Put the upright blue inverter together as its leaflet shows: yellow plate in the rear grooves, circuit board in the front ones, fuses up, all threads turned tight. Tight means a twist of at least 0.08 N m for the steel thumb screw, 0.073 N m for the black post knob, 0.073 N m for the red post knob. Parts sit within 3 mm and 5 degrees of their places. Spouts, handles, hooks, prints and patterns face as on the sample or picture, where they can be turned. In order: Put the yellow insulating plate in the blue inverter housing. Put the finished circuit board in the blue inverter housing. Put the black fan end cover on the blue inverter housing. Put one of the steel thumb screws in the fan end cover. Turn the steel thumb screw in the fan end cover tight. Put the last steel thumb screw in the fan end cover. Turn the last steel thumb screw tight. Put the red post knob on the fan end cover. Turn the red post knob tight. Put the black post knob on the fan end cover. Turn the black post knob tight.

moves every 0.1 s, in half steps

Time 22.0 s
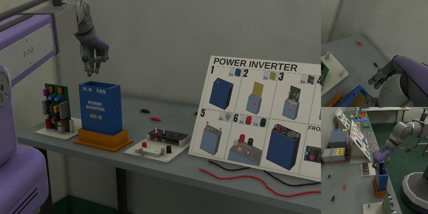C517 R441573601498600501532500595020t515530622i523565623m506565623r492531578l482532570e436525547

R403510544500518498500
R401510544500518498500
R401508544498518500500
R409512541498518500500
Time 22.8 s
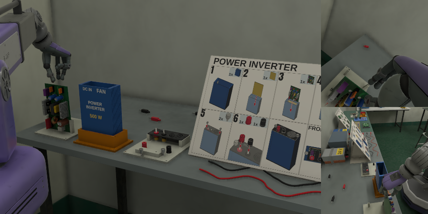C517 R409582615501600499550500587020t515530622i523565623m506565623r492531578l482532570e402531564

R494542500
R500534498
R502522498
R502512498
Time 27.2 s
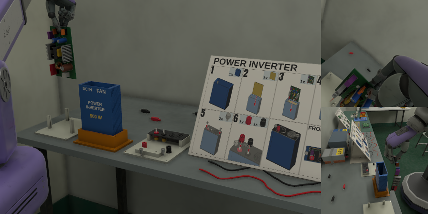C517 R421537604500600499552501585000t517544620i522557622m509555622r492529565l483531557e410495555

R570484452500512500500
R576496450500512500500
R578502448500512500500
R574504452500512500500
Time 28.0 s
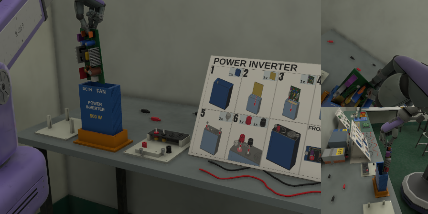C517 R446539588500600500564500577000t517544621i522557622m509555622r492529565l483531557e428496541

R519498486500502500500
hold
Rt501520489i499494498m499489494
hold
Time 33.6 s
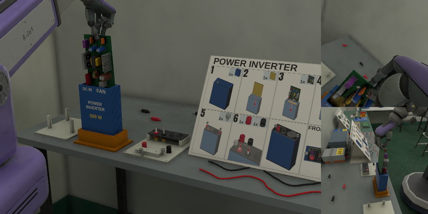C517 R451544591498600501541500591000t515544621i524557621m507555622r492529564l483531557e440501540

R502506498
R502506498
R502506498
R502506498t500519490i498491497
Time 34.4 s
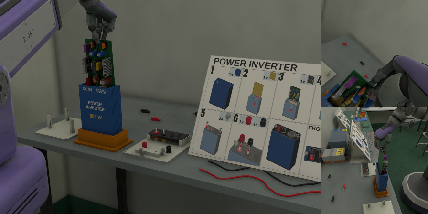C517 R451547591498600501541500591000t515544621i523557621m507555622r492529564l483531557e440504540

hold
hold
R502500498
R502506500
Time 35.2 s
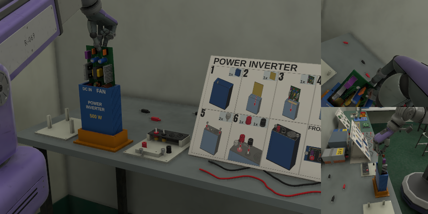C517 R452554593498600501541500591000t515544621i523557621m507555622r492529564l483531557e440508541

R504546502
R504552500
R502556500
R502558498
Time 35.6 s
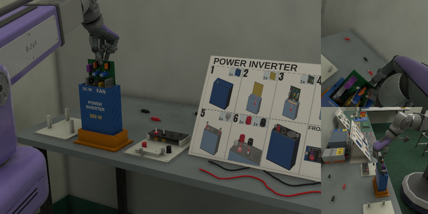C517 R452566593498600501541500591000t515544621i523557621m507555622r492529564l483531557e441518541

R502554498
R502548498
R502540496
R500532496
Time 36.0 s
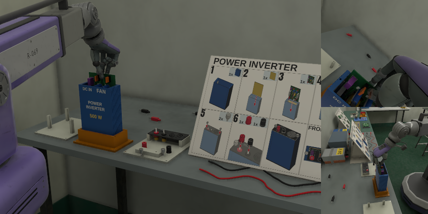C517 R452576593498600501541500591000t515544621i523557621m507555622r492529564l483531557e441527541

R500520498
R500512498t500514493i499492498m499492496
R502504498t500505498i500497499m500497499r500500499l500500501
Rt500499500i500501500m500501500r500500501l500500501
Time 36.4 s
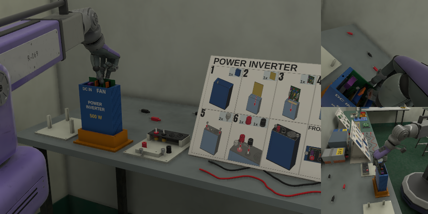C517 R452579593498600501541500591000t515543621i524557622m507555623r492529564l483531557e441530541

Ri500501500r499500500l501500500
Rt500500499i500502500m500502500r500500499l501500500
Rm500502500r500500499
Rt500495500i500505500m500505500r500500502l500500502
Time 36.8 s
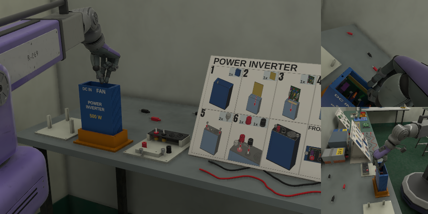C517 R452578593498600501541500591000t515542620i524559622m507557622r492529565l483531557e441530541

Ri500503500
Ri500501500m500505500l500500502
Ri500498500l500500502
Rt500497501i500500501m500501501r500500503l500500502
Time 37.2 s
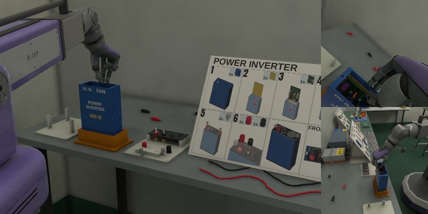C517 R452578593498600501541500591008t515538621i524561622m507562622r492529567l483530559e441530541

Rt500496501i500501501r499501506l500501508
Rr499501506
Rr499502506l500501504
Ri500499500r500501503l500501502
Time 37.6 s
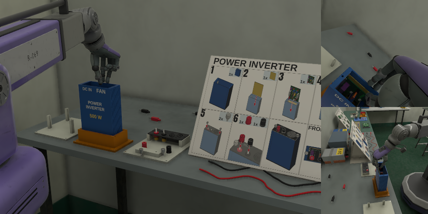C517 R452578593498600501541500591012t515534622i524562623m507562623r491530576l482532566e441530541

Rr500501503l500501502
R500490498t500496500i500503500m500503499r500501502l500501505
R502478498t500492500i500507500m500506499
R512468497t500490500i500510500m500509500l500500502
R532466493t500489500i500511500m500510500l500500501
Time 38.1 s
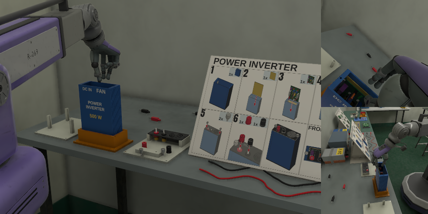C517 R453575593498600501541500591025t515527622i524568623m507568623r491531578l482532570e441527541

R559478489t500489500i500511499m500511500
R587496483t500489500i500511500m500511500
R601512482t500489500i500511500m500511500
R601524482t500489500i500511500m500511500
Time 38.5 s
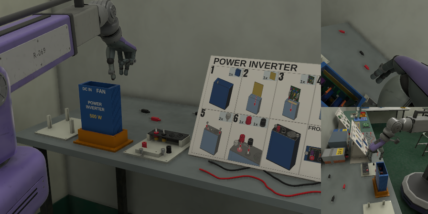C517 R468574591497600501541500591053t515514622i524582623m507582623r491531578l482532570e454526539

R595538484500502498500t500490500i500509499m500509500
R587550487500504498500
R577564490500506498500
R570576492500508498500
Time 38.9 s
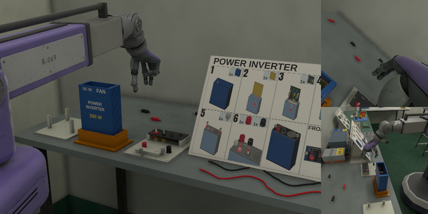C517 R486584588498600501543500590071t515504622i524591622m507591623r491531578l482532570e469534538

R564584493500508496500
R564586495500508496500
R556580496500508498500
R548566496500506498500
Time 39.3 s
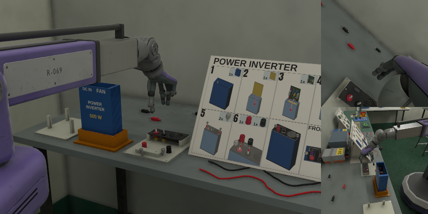C517 R499601588499600500548500588072t515504622i524591622m507591623r491531578l482532570e478549539

R536548495500504498500
R524532496500504498500
R512516497
hold
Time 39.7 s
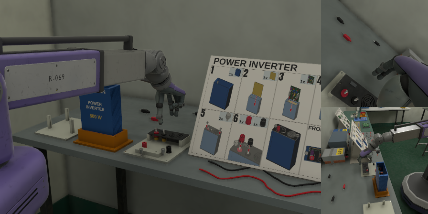C517 R504609587500600500550500586072t515504622i524591622m507591623r491531578l482532570e482556539

hold
hold
hold
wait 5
R500502500
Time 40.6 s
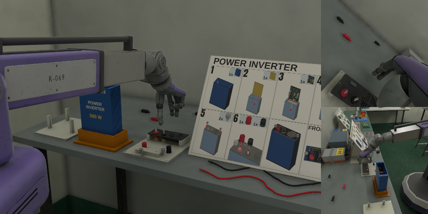C517 R504609587500600500551500586072t515504622i524591622m507591623r491531578l482532570e482556539

R500508500
R500518498
R500528498
R500538498
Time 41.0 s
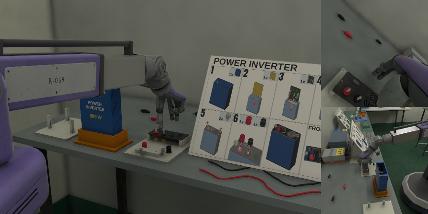C517 R504614587500600500550500586072t515504622i524591622m507591623r491531578l482532570e482559539

R502542498
R502540498
R502532498
R500522498
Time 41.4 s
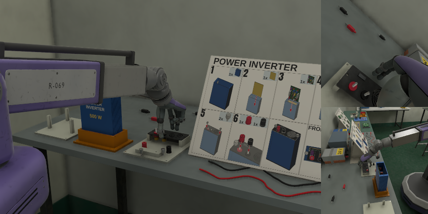C517 R504621587500600500550500586072t515504622i524591622m507591623r491531578l482532570e482566539

R500512498
hold
R500500498
hold
hold
R500498500
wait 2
R500498498
hold
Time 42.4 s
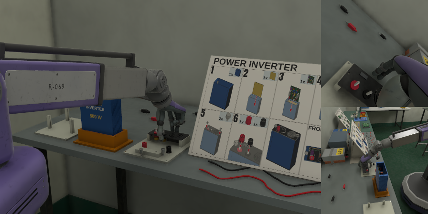C517 R504623587500600500551500586072t515504622i524591622m507591623r491531578l482532570e482568540

Rt500503500i500491501m500496500
Rt500504500i500490501m500495500
Rt500504500m500495500
Rt500503500i500496500m500495500
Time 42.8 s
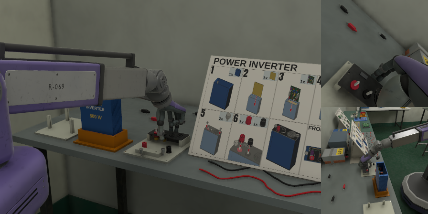C517 R504623587500600500551500586061t515508622i524582623m507586623r491531578l482532570e482568539

Rt500503500i500497500m500495500
Rt500503500i500496500m500495500
Rt500504500i500496500m500495500
Rt500504500i500496500m500495500
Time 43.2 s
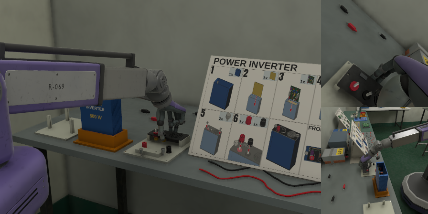C517 R504623587500600500551500586052t515511622i524578623m507579623r491531578l482532570e482568539

Rt500499500i500501500m500495500
Rt500502500i500499500m500499500
Rt500508499i500496499m500498499r500499498l500500499
Rt500515498i499493499m499495499r500499496l501499497
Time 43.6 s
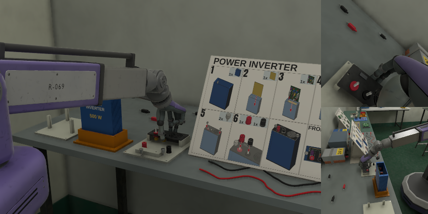C517 R504623587500600500551500586051t515513622i524578623m507579623r491531578l482532569e482568539

Rt500516497i499491499m499492498l502499496
Rr500499496l502499496
Rt501515497i499490499m500491498r500499496l501499496
Rr500499496l501499496
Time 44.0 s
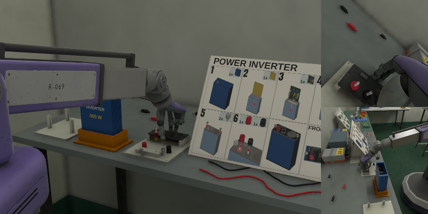C517 R504623587500600500551500586049t515514622i523578623m506579623r491530573l483530563e482568539

Rr500499496l501499496
Rr500499496l501500497
Rr500499496
R500496498r500499496l500501498
R500490498
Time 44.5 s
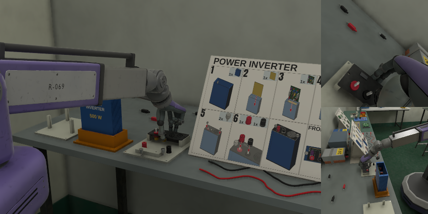C517 R504623587500600500551500586049t515514622i523578623m506579623r492528568l484530558e482567539

R500480500r500500496l500501498
R500464500
R500446500
R494430498r500500497
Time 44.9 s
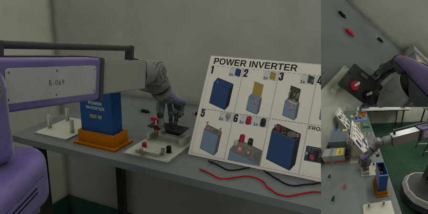C517 R504615587500600500551500586049t515514622i523578623m506579623r492528566l483531557e482562539

R486418499
R476410500
R470400500
R464396501
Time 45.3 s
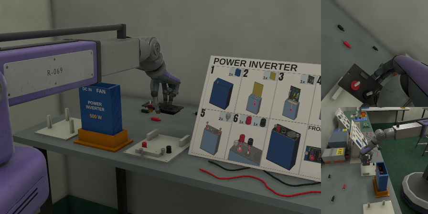C517 R499596588501600500551500586049t515514622i523578623m506579623r492528565l483531556e478547539

R460394501
R458396501
R456402501
R450416502502500500500
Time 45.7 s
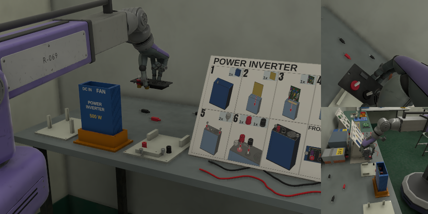C517 R490576588501600500551499586049t515514622i523578623m506579623r492528565l483531556e471530539

R440432503
R424458504502500498500
R414478505504500498500
R406492505504500498500
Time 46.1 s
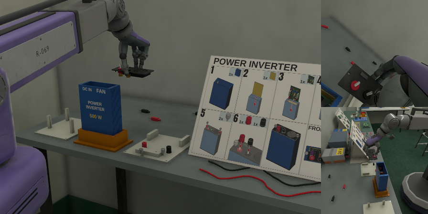C517 R475569589502600503551497586049t515514622i523578623m506579623r492528565l483531556e458523539

R402500506504500498500
R398504506504500498500
R404506506506500500500
R420510504504500500500
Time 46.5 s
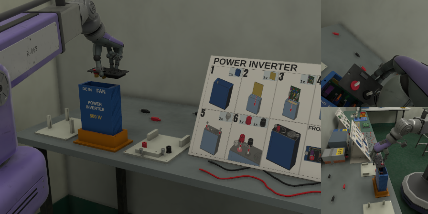C517 R455570591504600505551493586049t515514622i523578623m506579623r492528565l483531556e440524538

R442516503
R468520501502500500500
R488522499
R500518498
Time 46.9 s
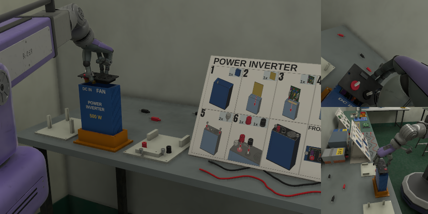C517 R449575592504600506551492586049t515514622i523578623m506579623r492528565l483531556e433528538

R502512498
hold
R502500498
hold
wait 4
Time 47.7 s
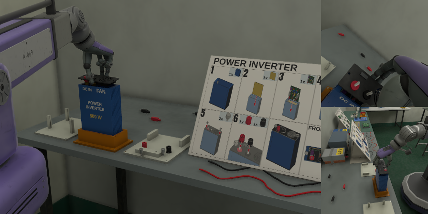C517 R449576592504600506551492586049t515514622i523578623m506579623r492528565l483531556e433530538

R502500498498500498500
R502502498496500496500
R502504498496500496500
R500506498
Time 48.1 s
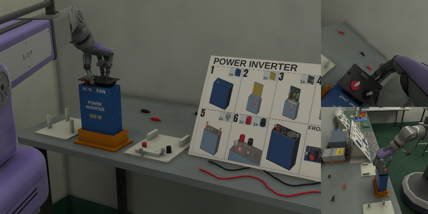C517 R449577592506600504551493586049t515514622i523578623m506579623r492528565l483531556e433530539

R500504496
Rt500515497r500501498
R500500496
R500502496
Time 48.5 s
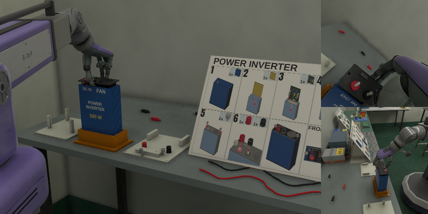C517 R449578591506600504551493586049t515514622i523578623m506579623r492529564l483531556e432531538

R502504498498500502500
R504502500494500502500
R504502502492500505500
R504502502492500505500
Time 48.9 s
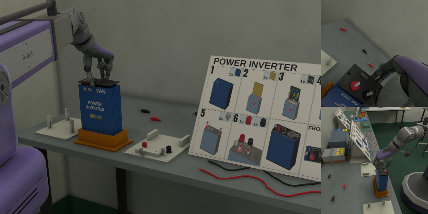C517 R449579591504600500551498586049t515514622i523578623m506579623r492529564l483531556e433531540

R504504500
hold
R502502498
hold
